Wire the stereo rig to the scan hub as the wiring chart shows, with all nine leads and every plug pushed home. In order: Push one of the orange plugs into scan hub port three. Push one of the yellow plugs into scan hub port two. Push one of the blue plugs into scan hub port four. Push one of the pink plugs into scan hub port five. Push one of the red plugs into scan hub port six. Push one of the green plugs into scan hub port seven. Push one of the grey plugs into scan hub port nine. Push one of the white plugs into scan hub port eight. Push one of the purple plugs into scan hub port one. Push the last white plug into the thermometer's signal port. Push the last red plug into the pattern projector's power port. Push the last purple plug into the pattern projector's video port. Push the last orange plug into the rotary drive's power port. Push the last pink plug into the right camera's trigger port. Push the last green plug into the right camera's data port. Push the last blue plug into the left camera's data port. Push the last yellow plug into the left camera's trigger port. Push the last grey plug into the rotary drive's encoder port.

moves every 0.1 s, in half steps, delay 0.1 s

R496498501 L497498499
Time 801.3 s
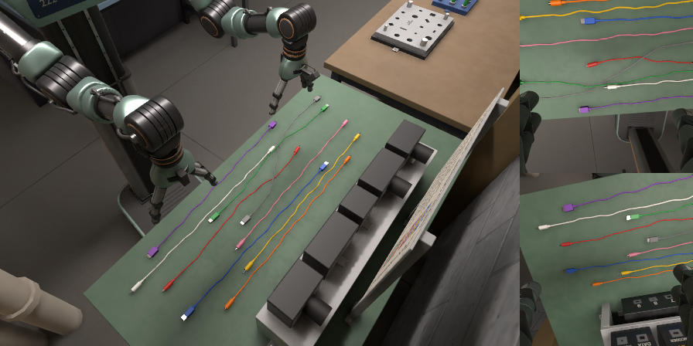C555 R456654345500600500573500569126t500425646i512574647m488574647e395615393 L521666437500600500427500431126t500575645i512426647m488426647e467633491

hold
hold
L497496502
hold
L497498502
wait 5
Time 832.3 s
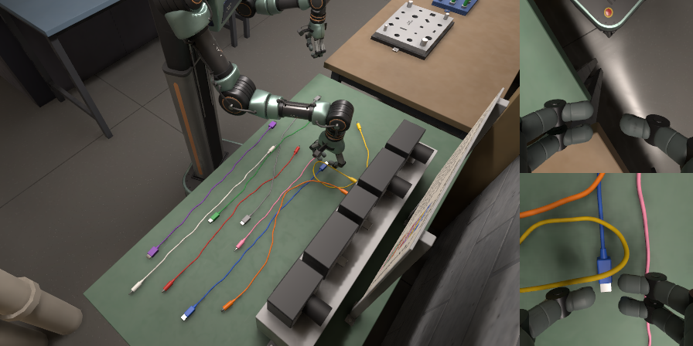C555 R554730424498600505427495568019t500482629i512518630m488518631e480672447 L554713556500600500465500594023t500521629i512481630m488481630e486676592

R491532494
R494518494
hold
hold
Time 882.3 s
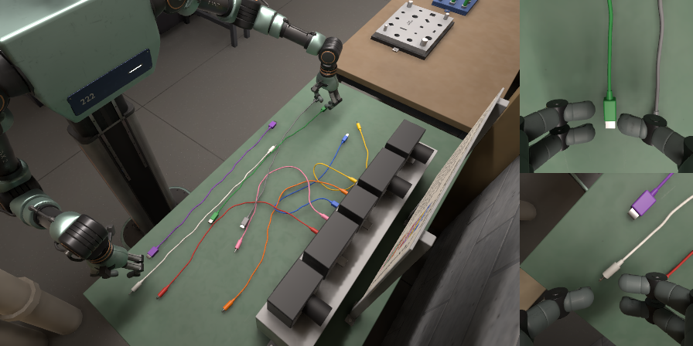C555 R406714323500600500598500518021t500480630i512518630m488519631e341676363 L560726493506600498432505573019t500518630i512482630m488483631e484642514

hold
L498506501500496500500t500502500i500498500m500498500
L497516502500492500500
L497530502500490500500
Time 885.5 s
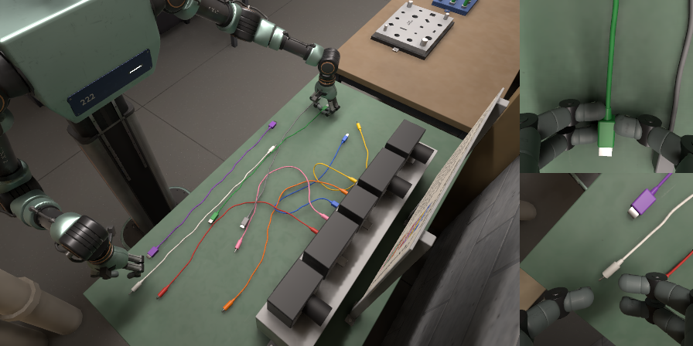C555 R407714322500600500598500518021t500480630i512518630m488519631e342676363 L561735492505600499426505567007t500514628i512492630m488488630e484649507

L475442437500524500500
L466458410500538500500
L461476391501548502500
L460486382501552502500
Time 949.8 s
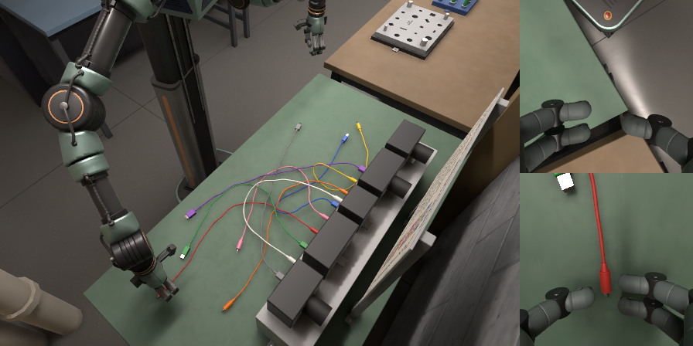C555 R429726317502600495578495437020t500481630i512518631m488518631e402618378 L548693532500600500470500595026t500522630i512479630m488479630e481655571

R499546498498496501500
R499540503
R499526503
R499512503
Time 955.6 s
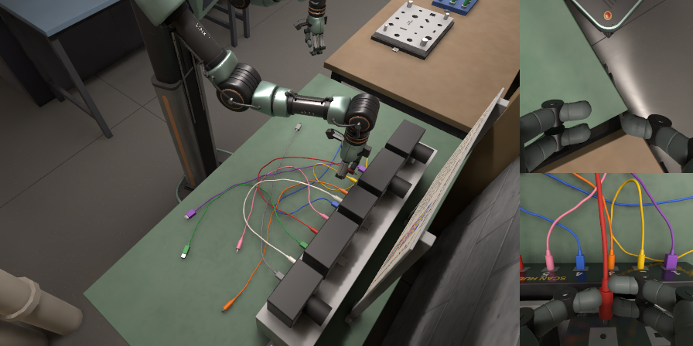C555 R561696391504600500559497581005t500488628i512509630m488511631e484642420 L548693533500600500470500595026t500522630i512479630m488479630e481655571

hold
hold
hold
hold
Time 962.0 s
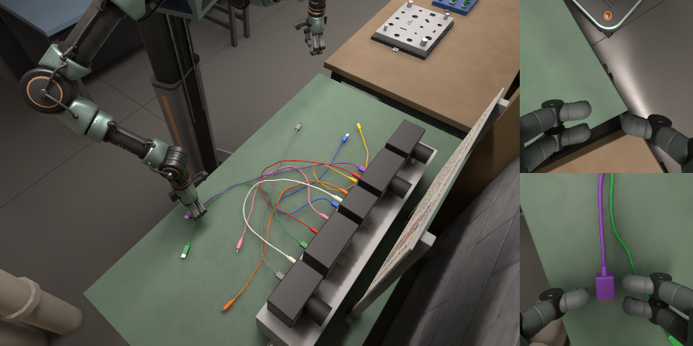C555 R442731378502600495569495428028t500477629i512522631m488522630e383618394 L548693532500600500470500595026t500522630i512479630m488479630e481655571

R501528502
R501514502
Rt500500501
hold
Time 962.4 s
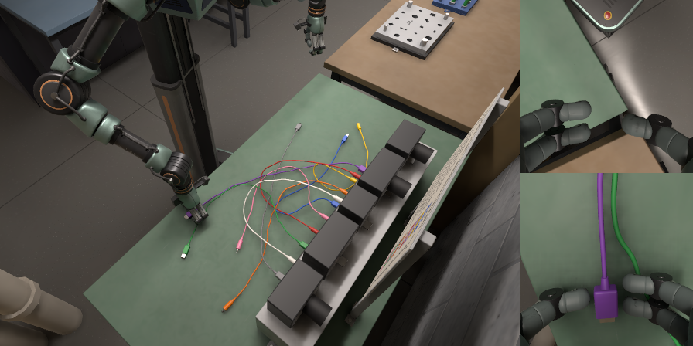C555 R442736378501600495570495428028t500477628i512522630m488522630e385626401 L548693533500600500470500595026t500522630i512479630m488479630e481655571

hold
Rt500504501i500495500m500495500
hold
R500502500
Rt500502501i500495500m500495500
Rt500502501
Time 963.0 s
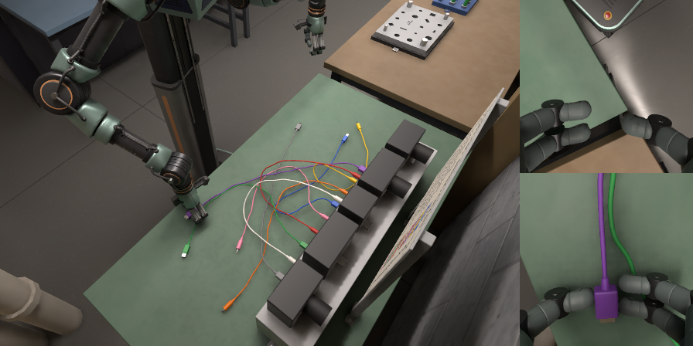C555 R442736378501600495570495428020t500481628i512518630m488517630e385626401 L548693533500600500470500595026t500522630i512479630m488479630e481655571

Rt500499501i500495500m500500501
Rt500497501i500495500m500501500
Ri500498500
Rt500505498i500496498m500494497
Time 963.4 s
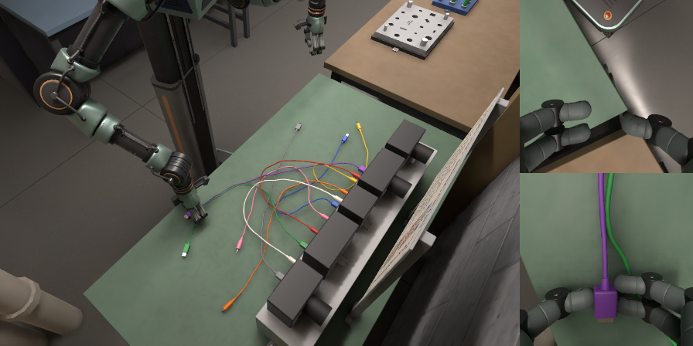C555 R442736378502600494570495428017t500481628i512514630m488516631e385625401 L548693533500600500470500595026t500522630i512479630m488479630e481655571

Rt500512495i500492496m500489495
Rt500517491i500487493m500485492
Rt500516492
Rm500485493
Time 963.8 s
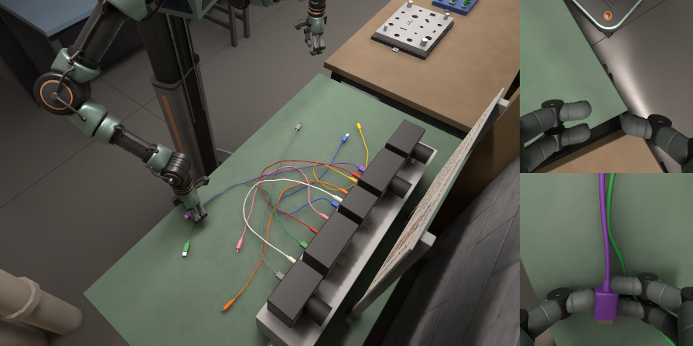C555 R442736378502600494570495428012t500483628i512511628m488515630e385626401 L548693533500600500470500595026t500522630i512479630m488479630e481655571

Rt500516491i500490495
Ri500489495
Rm500484492
hold
R500494500
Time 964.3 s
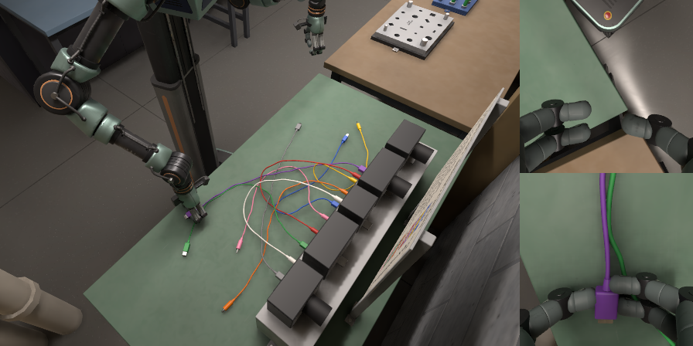C555 R442736378501600494570495428012t500484628i512510629m488515630e385626401 L548693533500600500470500595026t500522630i512479630m488479630e481655571

R500482500
R512462504500496500500t500517490i500489494m500483492
R537440512500490500500
R565434519500480500500
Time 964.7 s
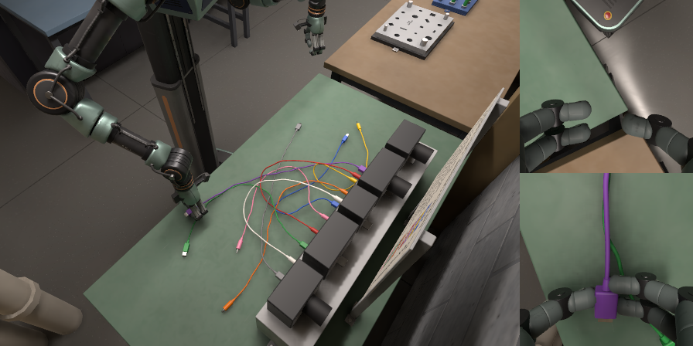C555 R444730379502600494571495430011t500484629i512510629m488515631e384622398 L548693532500600500470500595026t500522630i512479630m488479630e481655571

R590444524501470502500
R610456528501460502500
R610464528500454500500
R608464529500448500500
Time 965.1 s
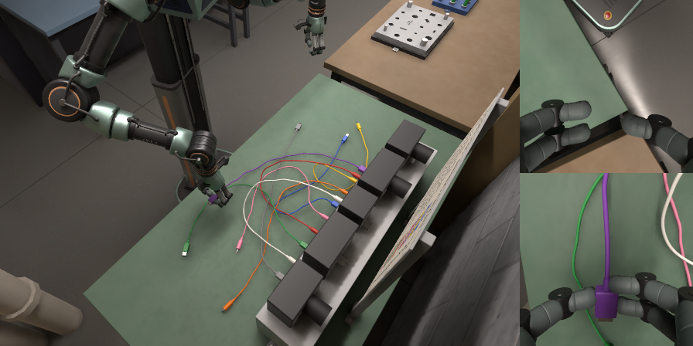C555 R465719384502600495587496450011t500484629i512510629m488515631e390628398 L548693532500600500470500595026t500522630i512479630m488479630e481655571

R605464528500446500500
R605464528498446501500
R610464528499444503500
R607464527499446503500
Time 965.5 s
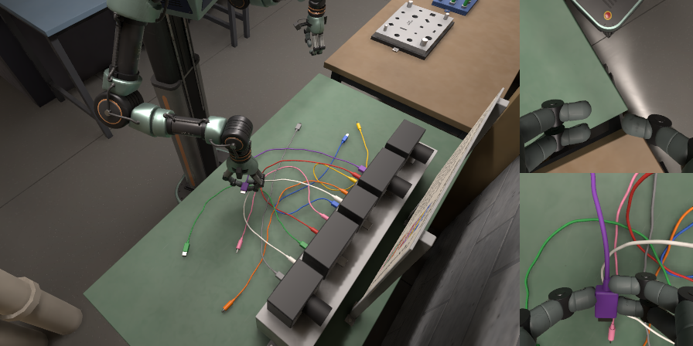C555 R489711390504600496599496488011t500484629i512510629m488515631e407647411 L548693532500600500470500595026t500522630i512479630m488479630e481655571

R608464529500444500500
R604466529500446500500
R607464527498444501500
R604464527498444501500
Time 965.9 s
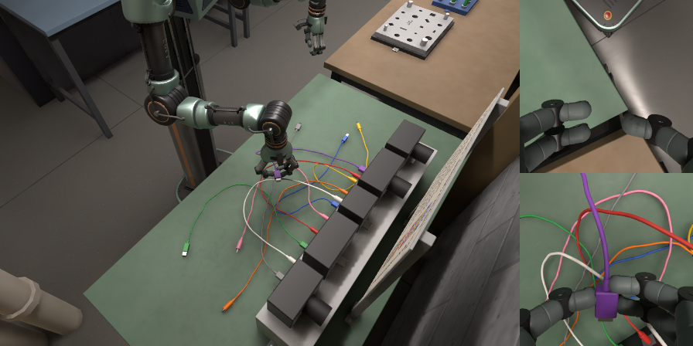C555 R513704396504600498595497530011t500484629i512510629m488515631e434657423 L548693533500600500470500595026t500522630i512479630m488479630e481655571

R603464528498446501500
R605464528499446498500
R608464529499450498500
R607464527498456501500
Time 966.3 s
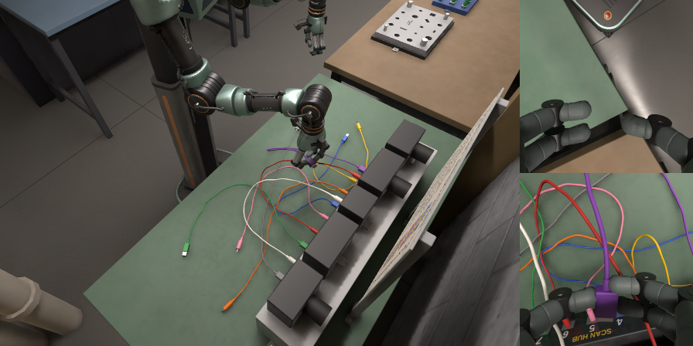C555 R537696401504600499575498566011t500484629i512510629m488515631e460655431 L548693533500600500470500595026t500522630i512479630m488479630e481655571

R610462528500464500500
R609476519499474498500
R595504499499486498500
R571524484499494498500
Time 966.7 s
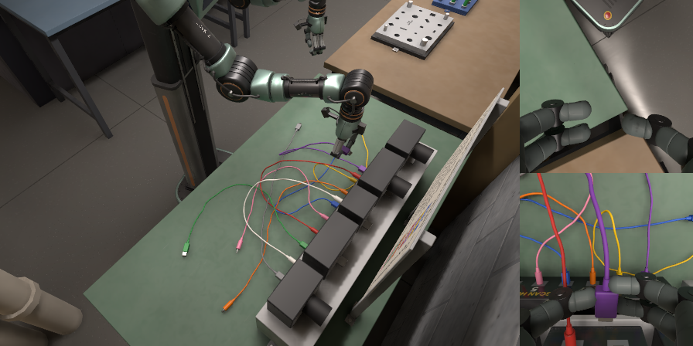C555 R561691406503600499557499582011t500484629i512510629m488515631e482645433 L548693533500600500470500595026t500522630i512479630m488479630e481655571

R543526478501498497500
R518518483
R503508491
hold
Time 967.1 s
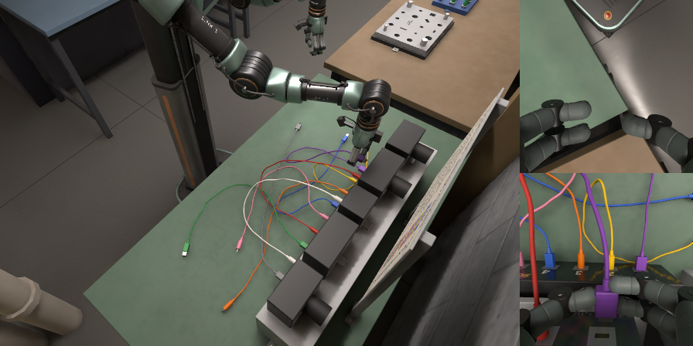C555 R570696402503600499556499583011t500484629i512510629m488515631e492637427 L548693532500600500470500595026t500522630i512479630m488479630e481655571

hold
R497498499
R499498496499500498500
R504498492496502498500
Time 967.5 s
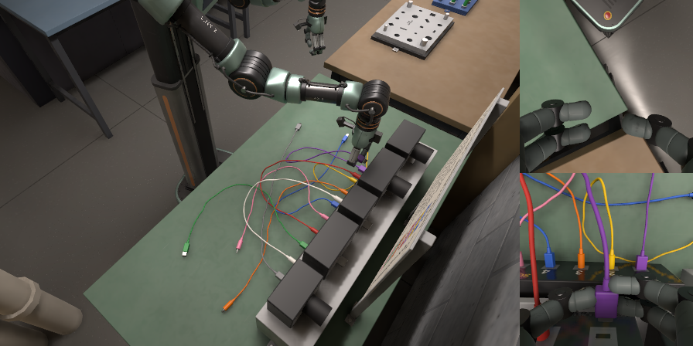C555 R570696402504600499556498583011t500484629i512510629m488515631e492637427 L548693533500600500470500595026t500522630i512479630m488479630e481655571

R508498490494504499500
R511496491
R512496489
R509498489
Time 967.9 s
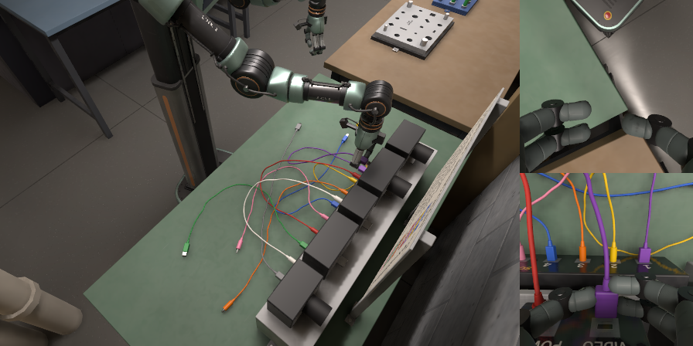C555 R572696400505600496557500582011t500484629i512510629m488515631e493636427 L548693533500600500470500595026t500522630i512479630m488479630e481655571

R508498490
R508496490
R509494489
R513492487t500518489i500488494m500482491
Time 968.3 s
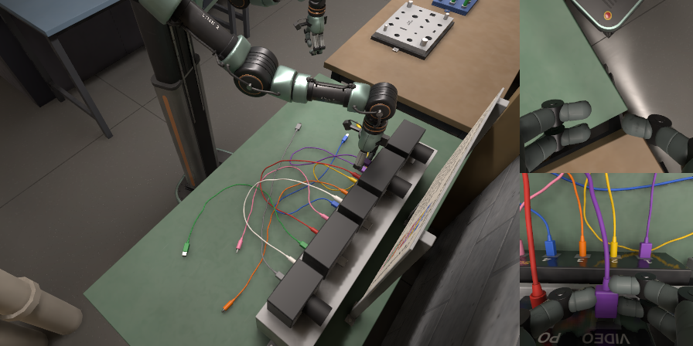C555 R574696399504600497557500582011t500484629i512510629m488515631e495633424 L548693533500600500470500595026t500522630i512479630m488479630e481655571

R516492484
R519492482
R518492483
R516490484
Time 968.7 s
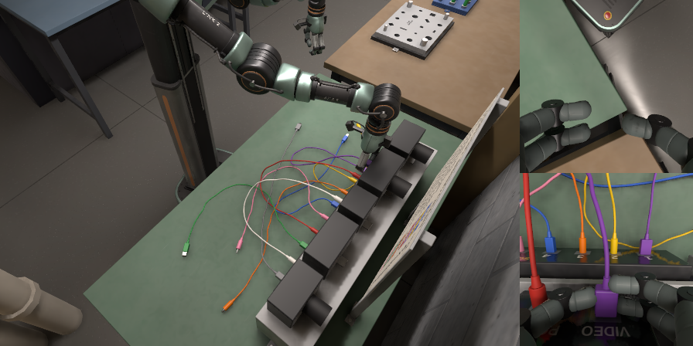C555 R575696398503600497557500582011t500484630i512510630m488514632e498630423 L548693533500600500470500595026t500522630i512479630m488479630e481655571

R514492486i500487493m500482490
R509494489
R503494493
R499496498
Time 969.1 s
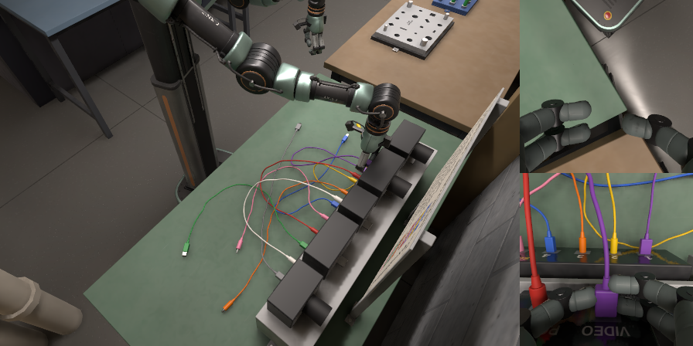C555 R575696398504600497557500582011t500484630i512510630m488514632e498630423 L548693533500600500470500595026t500522630i512479630m488479630e481655571

R497498499
hold
hold
R497498499t500517489i500489493m500483491
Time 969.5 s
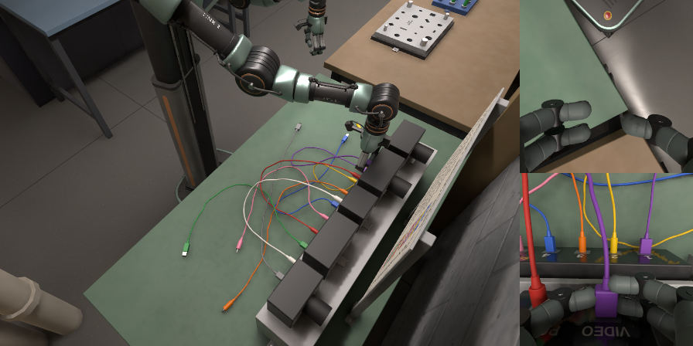C555 R575696398505600496557500582011t500484630i512509630m488514632e497632424 L548693533500600500470500595026t500522630i512479630m488479630e481655571

Rt500509494i500497497m500492495
R496498501t500499499i500507500m500502498
R496494501t500494501i500511501m500506499
R492486506t500493501i500512501m500507499
R484476513500504500500t500494500i500510501
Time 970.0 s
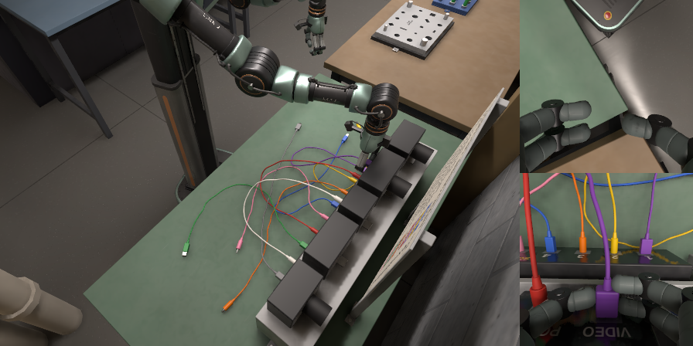C555 R575696398505600496557500582017t500482630i512514630m488517631e496632424 L548693533500600500470500595026t500522630i512479630m488479630e481655571

R461466528500512500500t500498499i500503500m500502500
R439460538500522500500
R417474519503536501500t500501500i500498500
R401488489503548501500
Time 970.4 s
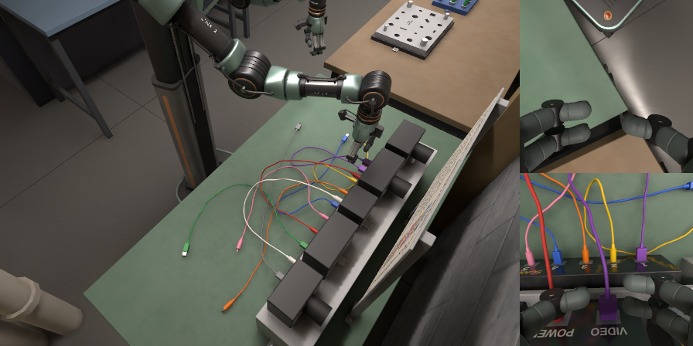C555 R568689403505600496564500577028t500477629i512522631m488522631e489640430 L548693533500600500470500595026t500522630i512479630m488479630e481655571

R400500458503556501500
R407508440503558501500
R414510432503558501500
R416508431503560501500
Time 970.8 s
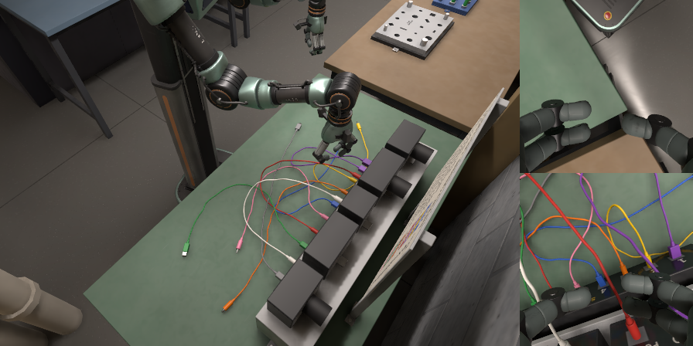C555 R547688396504600496589498546026t500478630i512521631m488521631e473650427 L548693533500600500470500595026t500522630i512479630m488479630e481655571

R415508434502560499500
R415510437502558499500
R417516437502558499500
R419524436502558499500
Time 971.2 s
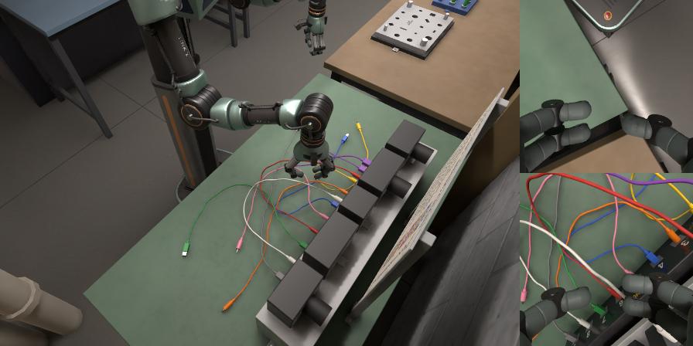C555 R529691382503600496600497503026t500478630i512521631m488521631e456653413 L548693533500600500470500595026t500522630i512479630m488479630e481655571

R422536441501558497500
R425550442501558497500
R427562445501552497500
R430568448499546498500
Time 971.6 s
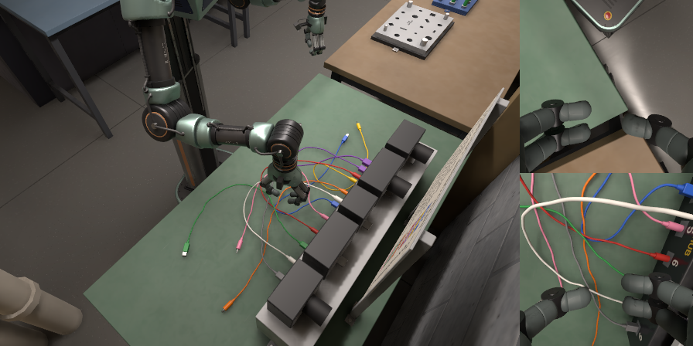C555 R512699368503600495591496459026t500478630i512521631m488521631e437649400 L548693532500600500470500595026t500522630i512479630m488479630e481655571

R435570452500534500500
R441564455500520500500
R456548467499510498500
R473528482
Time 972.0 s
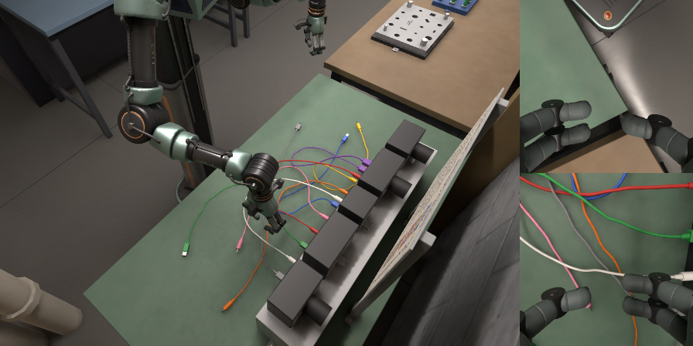C555 R498714357502600495577496437026t500478630i512521631m488521631e426645395 L548693532500600500470500595026t500522630i512479630m488479630e481655571

R486514493
R494502499
hold
hold
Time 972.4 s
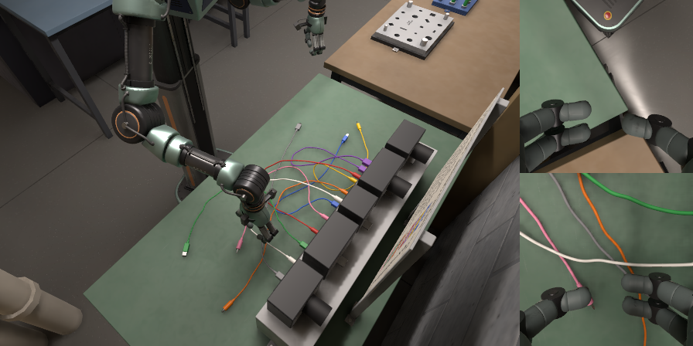C555 R494719354502600495577495436026t500478630i512521631m488521631e424644394 L548693532500600500470500595026t500522630i512479630m488479630e481655571

hold
hold
R499498503
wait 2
R499496503
hold
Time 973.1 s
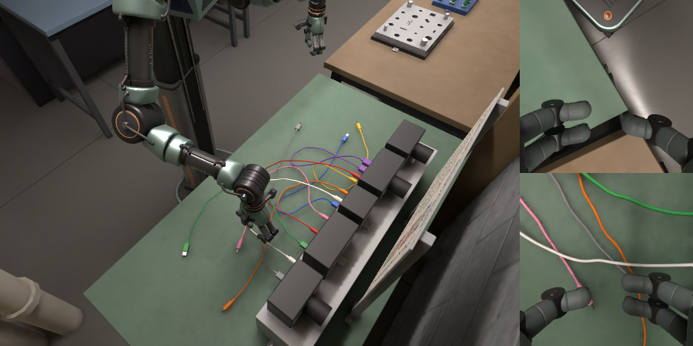C555 R494719355502600495577495436026t500478630i512521631m488521631e424644394 L548693532500600500470500595026t500522630i512479630m488479630e481655571

hold
B501497499
B503487496
B506472491
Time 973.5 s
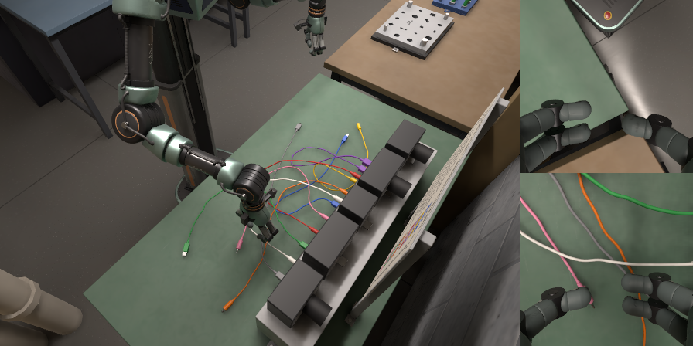C555 R494718354502600494577495436026t500478630i512521631m488521631e424644394 L548693532500600500470500595026t500522630i512479630m488479630e481655570

B509459486
B511450483
B512445481
B512446481
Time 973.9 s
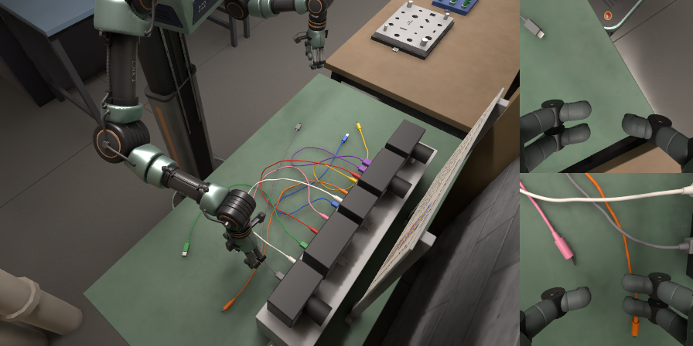C555 R484718333502600494574495433026t500478630i512521631m488521631e417644378 L546693508500600500474500597026t500522630i512479630m488479630e481655552

B511453484
B508463487
B505478492
hold
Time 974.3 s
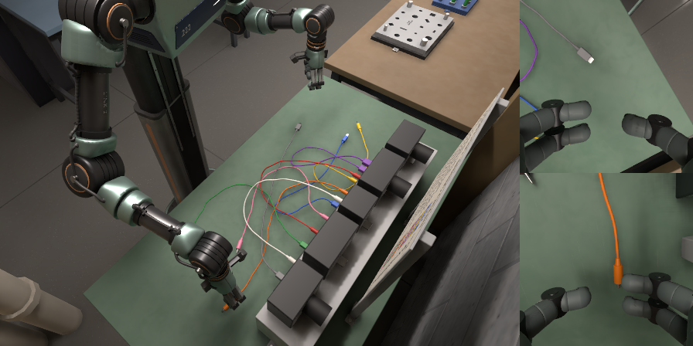C555 R472719311502600495570495429026t500478630i512521631m488521631e407644359 L542693483500600501478500598026t500522630i512479630m488479630e480655530

hold
hold
hold
hold
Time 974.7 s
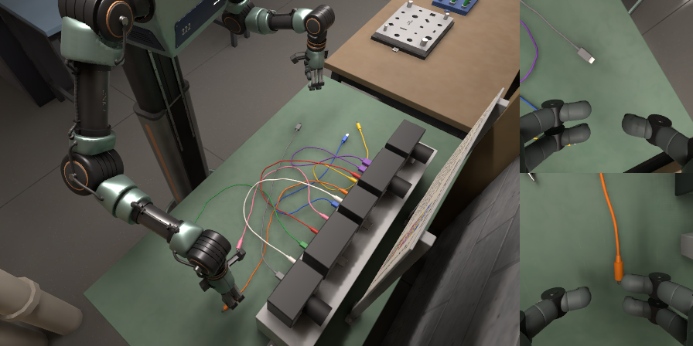C555 R473718312502600494570495429026t500478630i512521631m488521631e406644357 L543693484500600500479500598026t500522630i512479630m488479630e480655528

hold
hold
hold
hold
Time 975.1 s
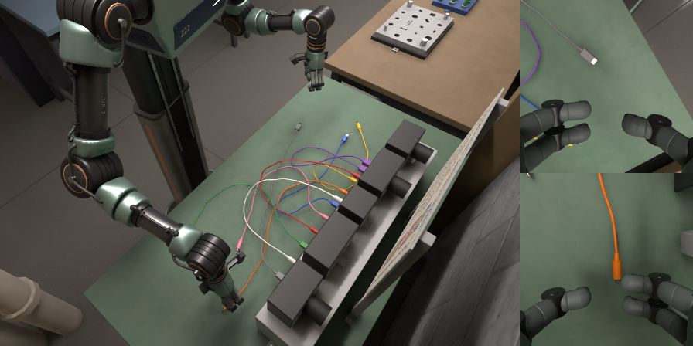C555 R472719311502600495570495429026t500478630i512521631m488521631e406644357 L542693483500600500479500598026t500522630i512479630m488479630e480655528

hold
R502506499
R504518495t500503498i500497499m500497499
R510536493500498500500t500502500i500498500m500497500
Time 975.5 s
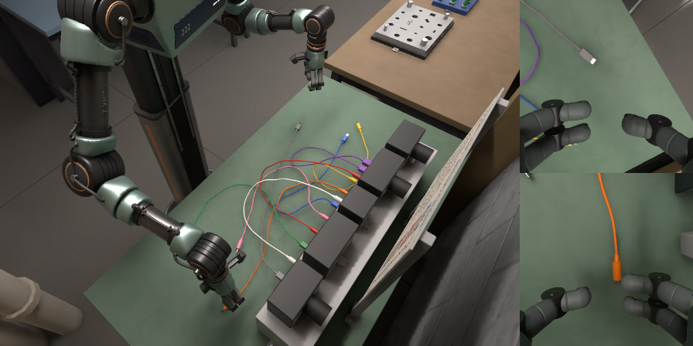C555 R473720311502600494570495429026t500478630i512521631m488521631e407644357 L543693483500600500479500598026t500522630i512479630m488479630e480655528

R515550490t500504498i500496498m500496498
R515556490t500501501i500499501m500499501
R512556492t500503499i500497499m500497499
R505542497t500498501i500501501m500501501
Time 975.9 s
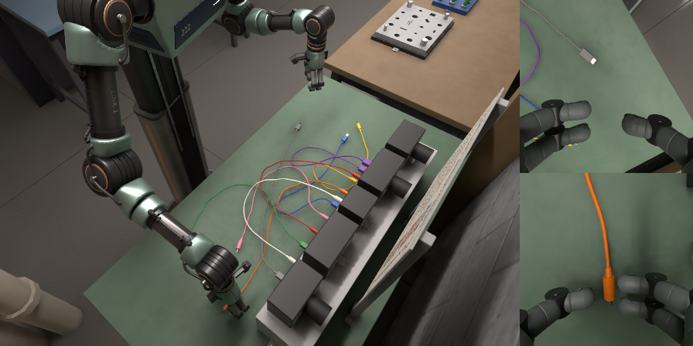C555 R476731308502600495571495430020t500481629i512518630m488518630e415647360 L543693483500600500479500598026t500522630i512479630m488479630e480655528

R500524500t500499501
R497510502m500501501
hold
hold
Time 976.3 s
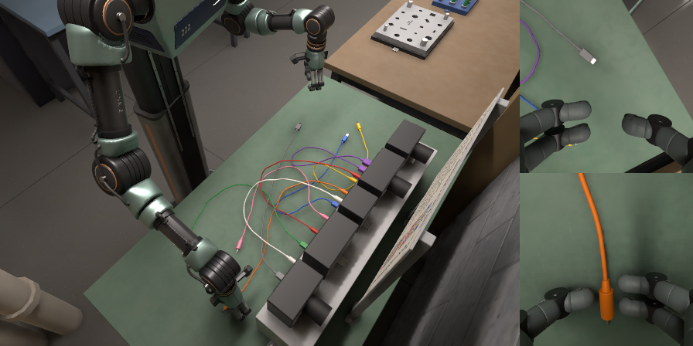C555 R476736308502600495571495430020t500481629i512518630m488519631e420648361 L543693483500600500479500598026t500522630i512479630m488479630e480655528

hold
R500500500t500503501i500496500m500496500
R499500498t500504501i500495500m500495500
Rt500504501i500495500m500495500
R499500498t500503501i500495500m500495500
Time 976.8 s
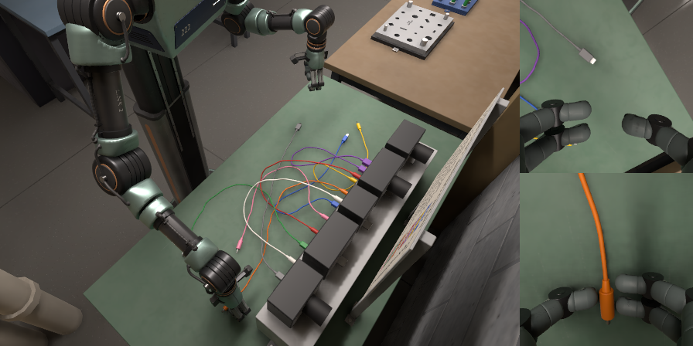C555 R476736308502600495571495430013t500485629i512515631m488515631e420648360 L543693483500600500479500598026t500522630i512479630m488479630e480655528

R499500498t500502501i500495500m500495500
Rt500498501i500495500m500499500
Ri500495500
Rt500502499i500498499m500497498
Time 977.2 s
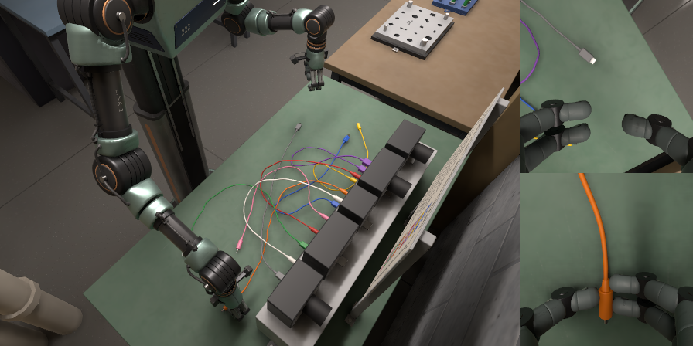C555 R476736308502600494571495430009t500485629i512510631m488512631e420648360 L543693483500600500479500598026t500522630i512479630m488479630e480655528

Rt500508496i500495497m500492496
Rt500513492i500492494m500488493
Rt500514492i500489493m500487493
Rm500487493
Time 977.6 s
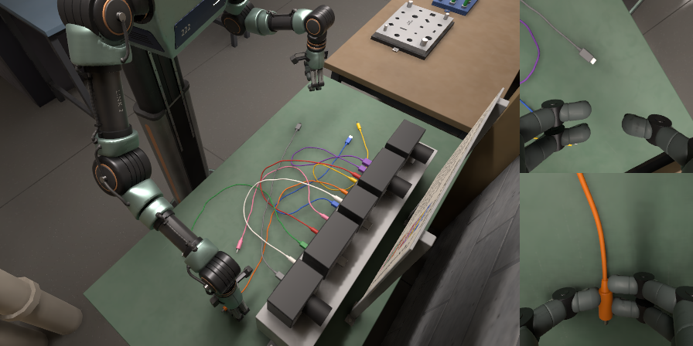C555 R476736308502600494571495430005t500487628i512509630m488511630e420648360 L543693483500600500479500598026t500522630i512479630m488479630e480655528

hold
Rt500513493
R498496501
R498484501500498500500
R499468503500494500500
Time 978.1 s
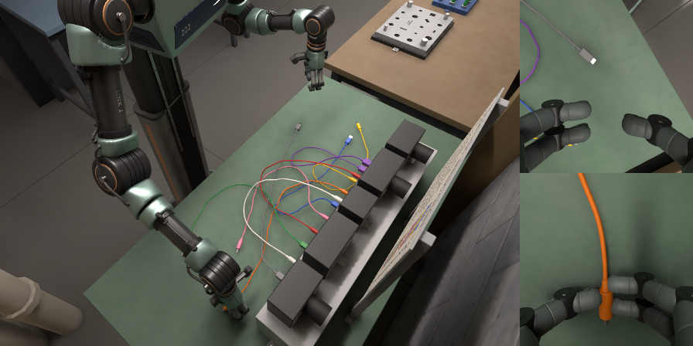C555 R476736308502600495571495430005t500488628i512509630m488511631e420648360 L543693483500600500479500598026t500522630i512479630m488479630e480655528

R507442514500480500500
R517422529500466500500
R530428552500452500500
R541448569501442502500
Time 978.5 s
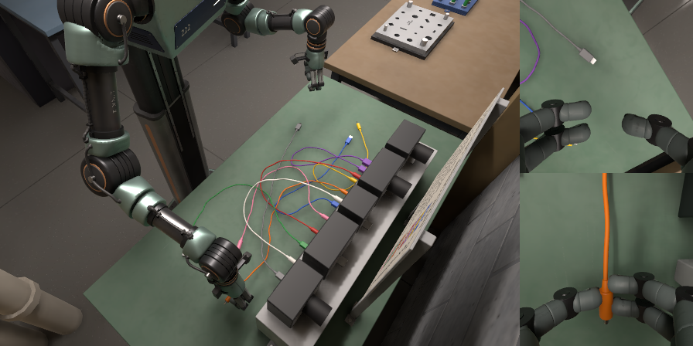C555 R479723312503600494583495444005t500488628i512509630m488511631e414647360 L543693483500600500479500598026t500522630i512479630m488479630e480655528

R548458579501436502500
R548462576499436503500
R547462574499438503500
R548460572500438500500
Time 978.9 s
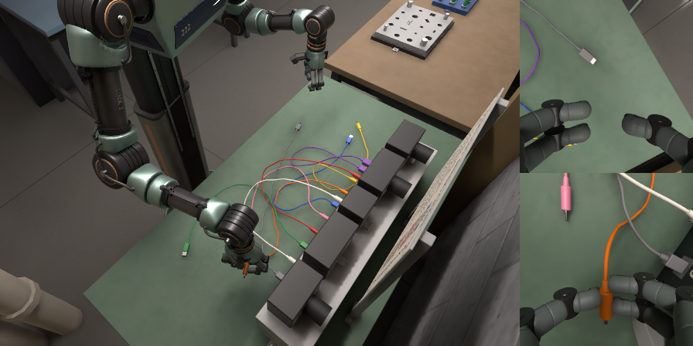C555 R489714328503600496599496489005t500488628i512509630m488511631e417652368 L543693483500600500479500598026t500522630i512479630m488479630e480655528

R552456571500436500500
R555454564500436500500
R559452557500436500500
R563452554498438501500
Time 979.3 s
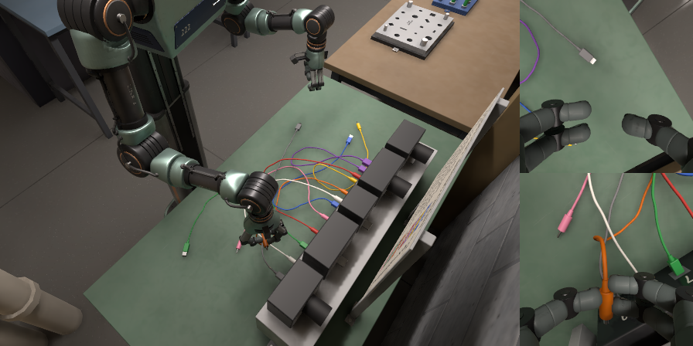C555 R501704343505600498593496537005t500488628i512509630m488511631e426656379 L543693483500600500479500598026t500522630i512479630m488479630e480655528

R569446553498438501500
R574448549498442501500
R582468532500454500500
R581494513500468500500
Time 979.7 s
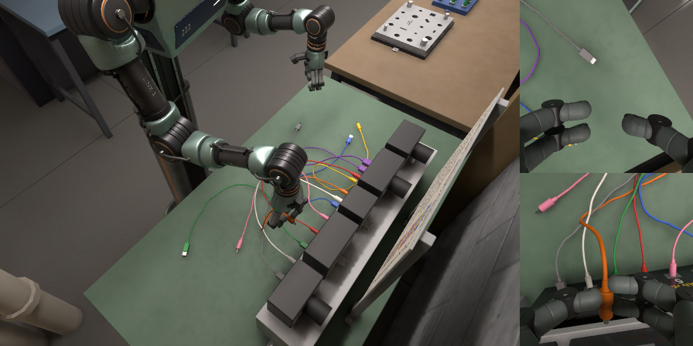C555 R517694354505600499568497573005t500488628i512509630m488511631e444655389 L543693483500600500479500598026t500522630i512479630m488479630e480655528

R560510496500484500500
R528516488
R511510491
hold
